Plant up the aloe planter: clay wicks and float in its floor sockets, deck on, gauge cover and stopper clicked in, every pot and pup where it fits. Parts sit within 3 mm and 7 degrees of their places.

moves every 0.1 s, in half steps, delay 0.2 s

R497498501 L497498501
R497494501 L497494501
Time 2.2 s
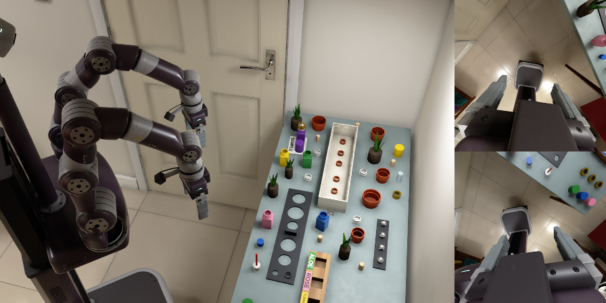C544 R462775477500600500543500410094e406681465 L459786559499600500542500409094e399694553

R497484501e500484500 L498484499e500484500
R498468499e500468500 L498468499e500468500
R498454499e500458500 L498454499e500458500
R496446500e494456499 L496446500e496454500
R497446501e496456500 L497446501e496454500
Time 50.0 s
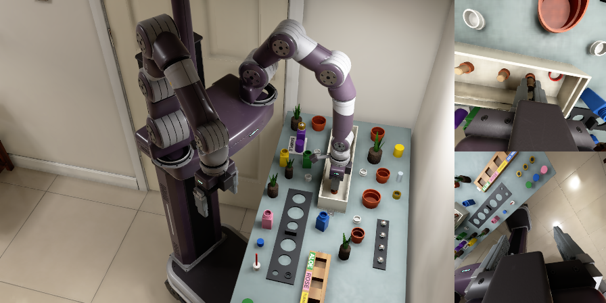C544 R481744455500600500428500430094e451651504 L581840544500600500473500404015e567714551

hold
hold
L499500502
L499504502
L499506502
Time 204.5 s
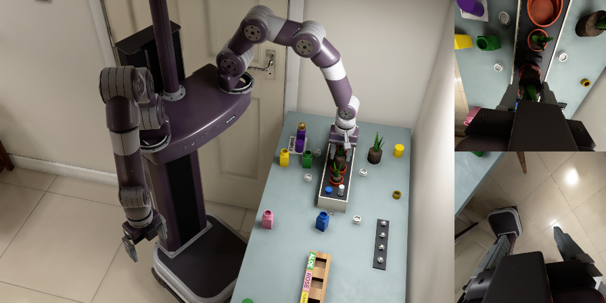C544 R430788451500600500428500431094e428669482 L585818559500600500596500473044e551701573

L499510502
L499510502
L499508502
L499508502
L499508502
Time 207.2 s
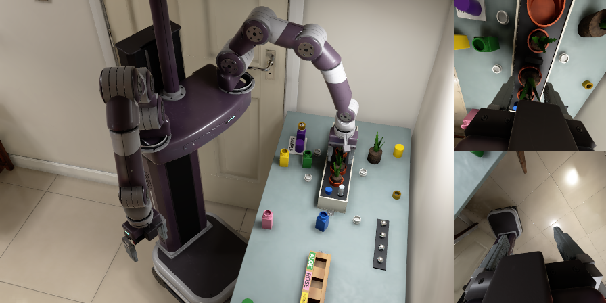C544 R430788451500600500428500431094e428669482 L585819559500600500596500473061e551701573

L535444523
L561468538
L580494549
L590510557
L593522559
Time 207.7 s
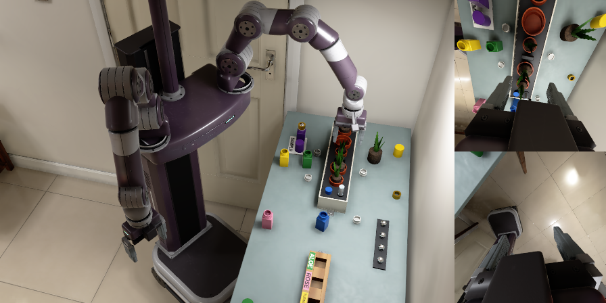C544 R430788451500600500428500431094e428669482 L592801563500600500596500473074e549691578

L593526559
L588530556
L581532552
L561532538
L539528525
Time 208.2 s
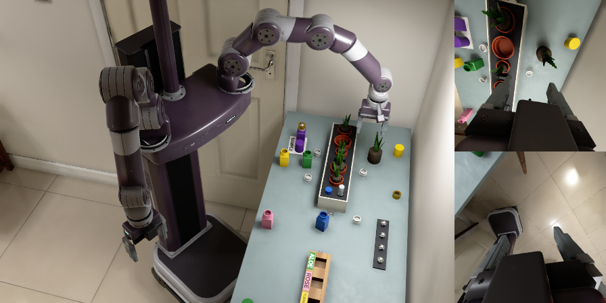C544 R430788451500600500428500431094e428669482 L614805576499600499596501473074e563705586

L518514513
hold
L498498499
hold
hold
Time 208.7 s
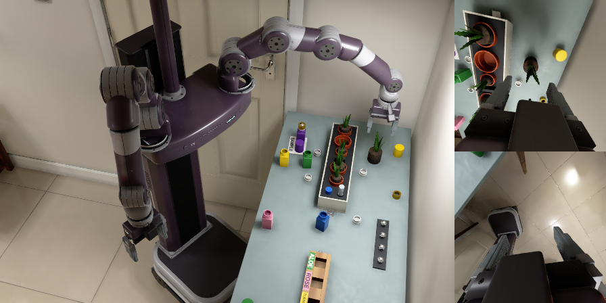C544 R430787451500600500428500431094e428669482 L626812583499600500596501473074e568715589

hold
L498520499
L497544498501496498500
L497568498501492498500
L501576498499492497497
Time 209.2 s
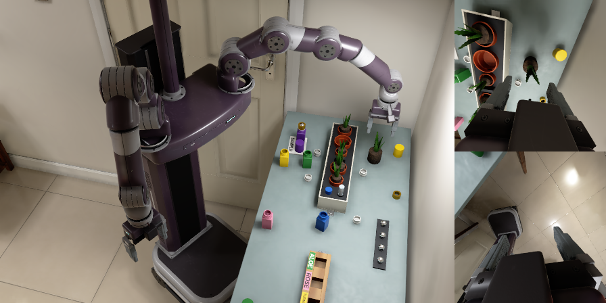C544 R430787451500600500428500431094e428669482 L626813583500600500596500473074e568717589

L500580500498494499500
L499572502498496499497
L497556501
L499538502501498498497
L500520500
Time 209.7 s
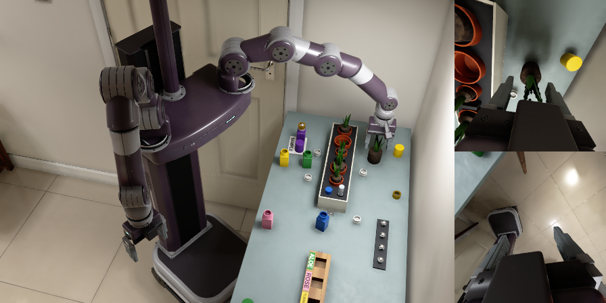C544 R430787451500600500428500431094e428669482 L625833582500600500598500478068e570733588

L498508499501500498497
hold
L497498501498500499497
hold
L499498502500500500497
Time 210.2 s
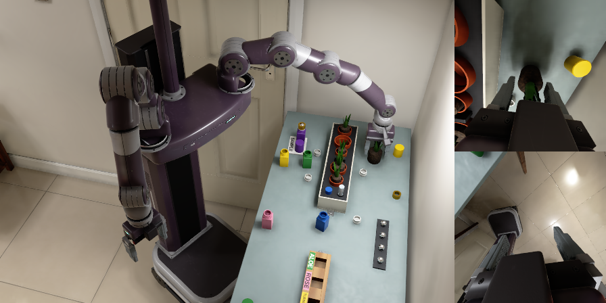C544 R430788451500600500428500431094e428669482 L625839582500600500598500479062e570738588

hold
L497498501500500500497
L497496501
L497496501500500500497
hold
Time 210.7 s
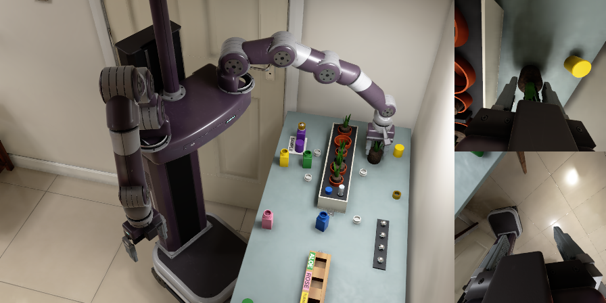C544 R430788451500600500428500431094e428669482 L626839582500600500598500479053e570738588

L499498502500500500497
hold
hold
hold
L497472501500502500500
L497442501
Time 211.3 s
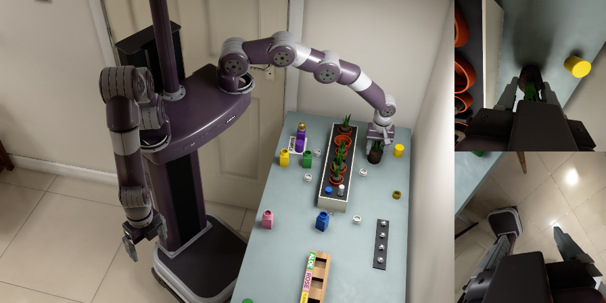C544 R430788451500600500428500431094e428669482 L626838583500600500598500479049e571738588

L498412499
L497396501500502500500
L497388501
L495388501500502500500
Re501500498 L489390503500502500500e485408503
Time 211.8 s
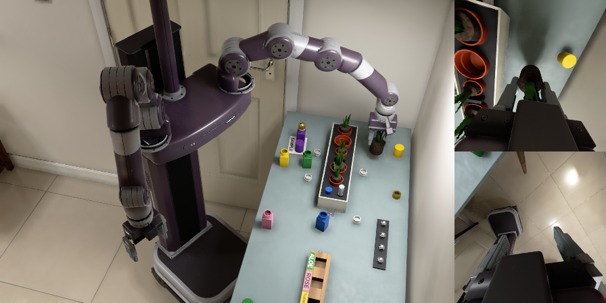C544 R430787451500600500428500431094e428669482 L626826582501600500598499478049e570723588

L478396506499502502500e477410503
Re499498497 L454414515499502502500e465410508
L430436522
L408462527502502501500
L399482531
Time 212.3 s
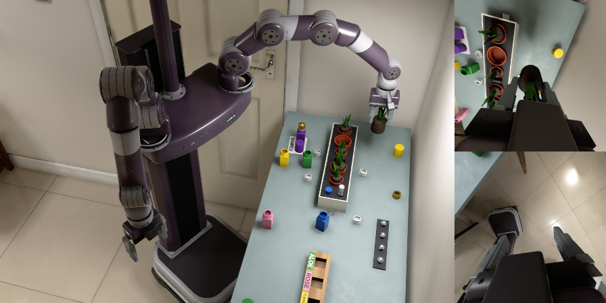C544 R430788451500600500428500431094e428669482 L621797584501600499597499476049e563699590

L403506531499502502500
L418524526499502502500
L446544517501502503500
L474560508501502503500
L494578503
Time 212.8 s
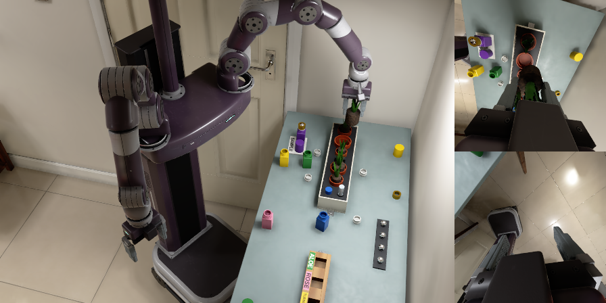C544 R430788451500600500428500431094e428669482 L598795591501600499597498474049e551685593

L499586502500502500500
L499572502
L499550502
L497524501
hold
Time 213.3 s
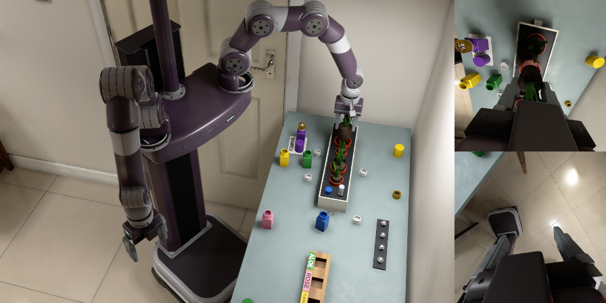C544 R430788451500600500428500431094e428669482 L595814592500600500596500472049e557697594

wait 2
L499498502
hold
L499500502
L497504501
L497508501
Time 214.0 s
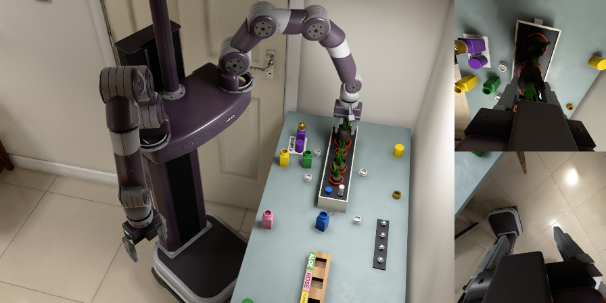C544 R430788451500600500428500431094e428669482 L595817592501600500596499472049e558700594

L498508499
L500508500
L499508502
L499508502
L497508501
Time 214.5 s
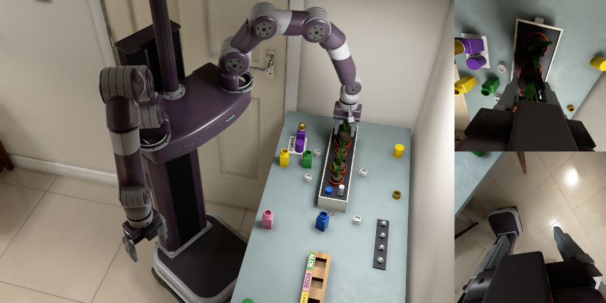C544 R430788451500600500428500431094e428669482 L595819592500600500596499472049e559702593

L497508501
L497508501
L499508502
L499508502
L499510502
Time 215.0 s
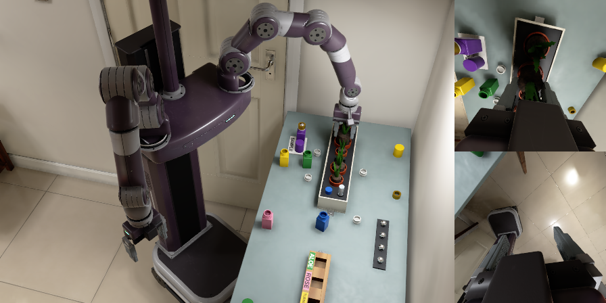C544 R430788451500600500428500431094e428669482 L595822592500600500596499472049e560704593

L499510502
L500508500
L497508501
L497508501
L497508501
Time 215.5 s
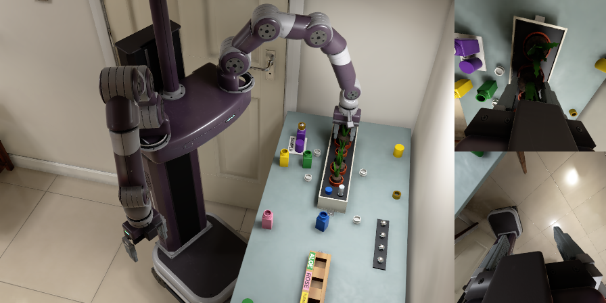C544 R430788451500600500428500431094e428669482 L595825592500600500596499472049e561706593

L499508502
L499508502
L499508502500500500517
hold
L497500501
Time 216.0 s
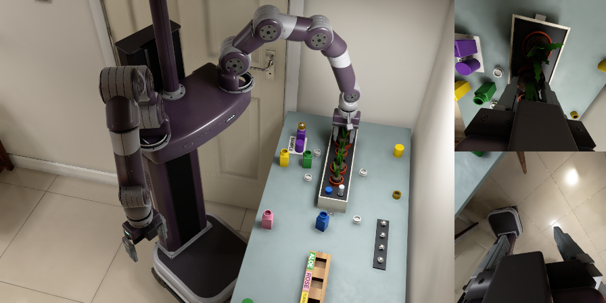C544 R430788451500600500428500431094e428669482 L595828592500600500596499472049e561709593

hold
hold
hold
L497468501
L497436501
L497408501
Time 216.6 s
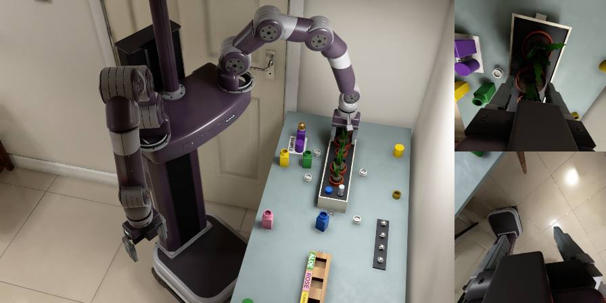C544 R430788451500600500428500431094e428669482 L595828592500600500596500472066e562709593

L497392501
L495386504
L490392510
L476398525
L463404539
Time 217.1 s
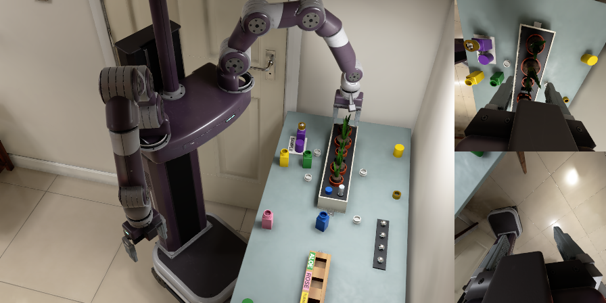C544 R430788451500600500428500431094e428669482 L594803592501600500596499472066e554691594

L461422540
L466442534
L479468520
hold
hold
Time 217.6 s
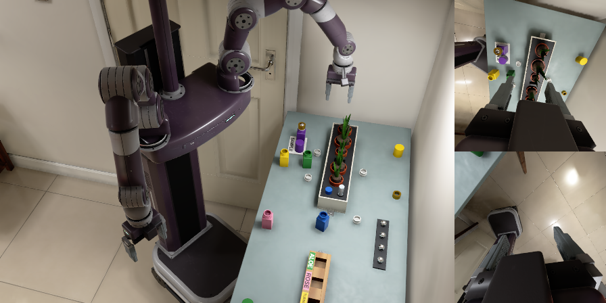C544 R430788451500600500428500431094e428669482 L587783600501600499596499472066e540674598

hold
hold
hold
hold
hold
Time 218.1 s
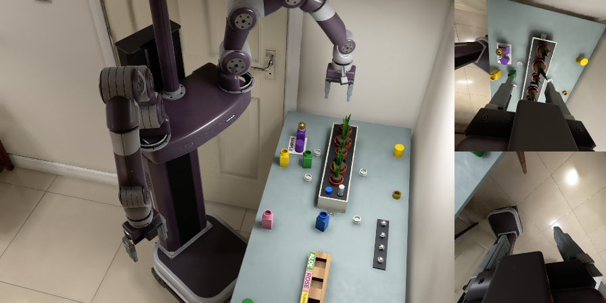C544 R430788451500600500428500431094e428669482 L586783600500600500596500472066e539674598

hold
hold
hold
hold
hold
